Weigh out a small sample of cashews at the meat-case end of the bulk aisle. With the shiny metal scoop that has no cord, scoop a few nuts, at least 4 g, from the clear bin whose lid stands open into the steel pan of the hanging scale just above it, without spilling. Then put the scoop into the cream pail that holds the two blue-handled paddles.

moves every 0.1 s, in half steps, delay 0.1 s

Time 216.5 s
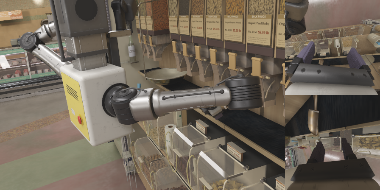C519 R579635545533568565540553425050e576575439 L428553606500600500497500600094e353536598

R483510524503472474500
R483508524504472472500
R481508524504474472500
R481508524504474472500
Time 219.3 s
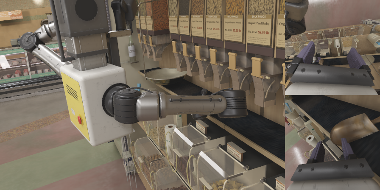C519 R572648587527537589596500471050e577596474 L428553606500600500497500600094e353536598

R500500544500510500500
R504500545500510500500
R508500546500510500500
R512500545500510500500
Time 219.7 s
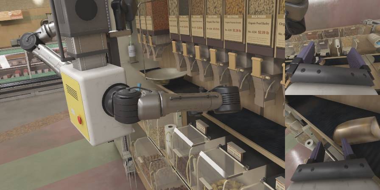C519 R572648596534537586593500464050e575596485 L428553606500600500497500600094e353536598

R517500542500510500500
R521500541500510500500
R524498538500510500500
R526500534500510500500
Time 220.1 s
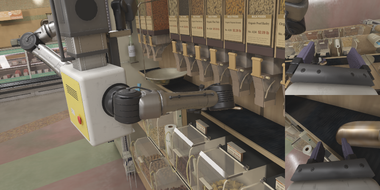C519 R575648606540537584590500457050e572597494 L428553606500600500497500600094e353536598

R522500525500508500500
R513500514
R499494496502498499500
R485488479505492497500
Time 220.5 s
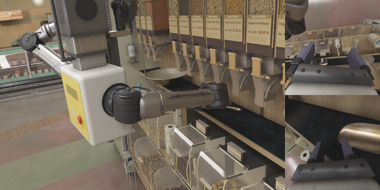C519 R580648611544537582588500452050e569597500 L428553606500600500497500600094e353536598

R470478458507484496500
R460470443509476496500
R470472437509470496500
R487478438509466498500
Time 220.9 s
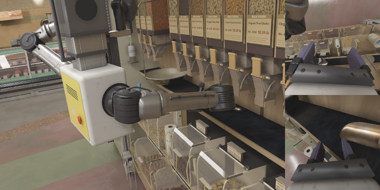C519 R574644604536532587592500462050e573597489 L428553606500600499497501600094e353536598

R499484439506464500500
R506488441506464500500
R508488444508464500500
R508490444506464500500
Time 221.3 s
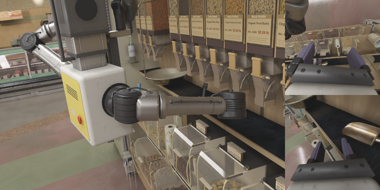C519 R573640591514527595599500486050e577599471 L428553606500600499497501600094e353536598

R508490442506464500500
R510490443506464500500
R509492448506470500500
R505492460504476499500
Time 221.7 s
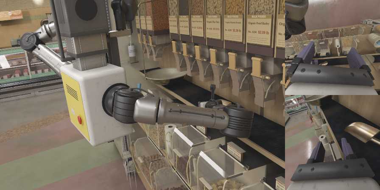C519 R575637579488523597599500512050e576608455 L428553606500600499497501600094e353536598

R502496480502486501500
R502498494
hold
hold
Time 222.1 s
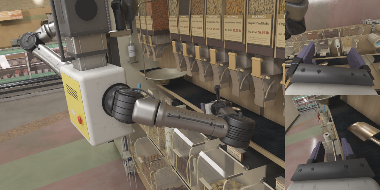C519 R576636573478521595597500523050e574611450 L428553606500600500497500600094e353536598

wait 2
L500502500
R500498500e501502498 L500506500e500506500
Re502504499 L500514500e500514500
Re505504497 L500520500e500522500
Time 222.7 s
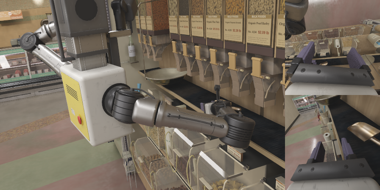C519 R576636573478521595597500523050e574611450 L428554606500600500497500600094e353537598

Re507504498 L500526500e500528500
Re507506498 L500532500e500532500
R500498500e507506498 L500536500e500536500
Re507506498 L500540500e500540500
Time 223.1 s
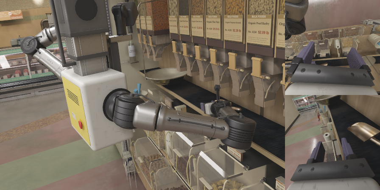C519 R576636573478521595597500523050e575613450 L428559606500600499497501600094e353542598

Re507506498 L500540500e500542500
Re507508498 L500540500e500542500
Re505508497 L500540500e501540498
Re504508499 L500538500e501538498
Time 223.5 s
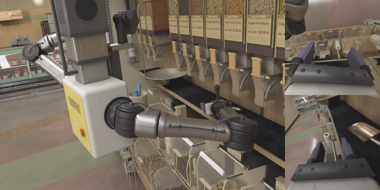C519 R576636573478521595597500523050e577614449 L428568606500600500497500600094e353551598

Re502506499 L500534500e500534500
R500502500e502506499 L500530500e500530500
Re502506501 L500524500e500524500
L500518500e500518500
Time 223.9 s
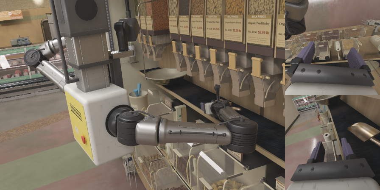C519 R576636573478521595597500523050e577616449 L428575606500600499497501600094e353558598

L500510500
hold
hold
hold
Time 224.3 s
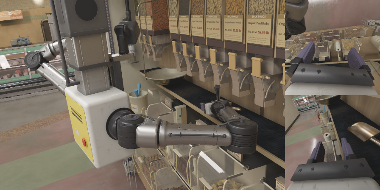C519 R576636573478521595597500523050e578616449 L428578606500600500497500600094e353561598

L500500500
hold
R503502503502498499500
R515506506504494495500
R528510512504492493500
R541510518505488491500
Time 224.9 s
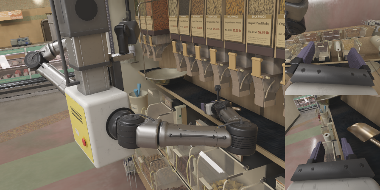C519 R577637574476520595597498525050e578619449 L428578606500600500497500600094e353561598

R548510520505488491500
R554506522504488495500
R560502523501488496500
R562500524499488498500
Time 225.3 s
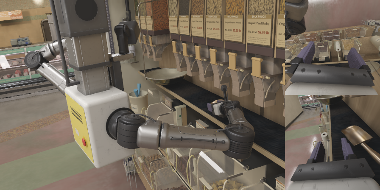C519 R586639578469519593594492533050e577625457 L428578606500600500497500600094e353561598

R562500524498490499500
R564500524500490500500e496490572
R564500524500490500500e493488583
R564498524498492499500
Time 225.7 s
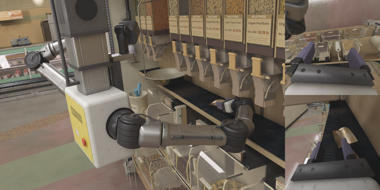C519 R600639583461520590591491541050e577626471 L428578606500600500497500600094e353561598

R557504520497492497500
R546518513489494495500
R532530503482498491500
R521540493477502487500
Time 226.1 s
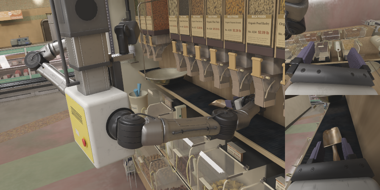C519 R611640587456523587588491547050e573623491 L428578606500600500497500600094e353561598

R511544491477504487500
R502534499482502491500
R498520508490502493500
R494510513495502496500
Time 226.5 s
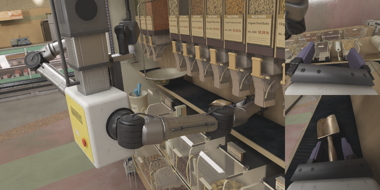C519 R614648586459539582587491548050e572621494 L428578606500600499497501600094e353561598

R495504509
hold
hold
hold
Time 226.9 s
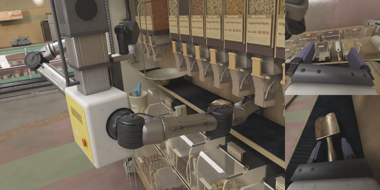C519 R613649588460542582588491547050e571621495 L428578606500600500497500600094e353561598

R497500503500498500460
R496500507500498500460
R496500507500498500460
R496502505500500500460
R497502503500500500462
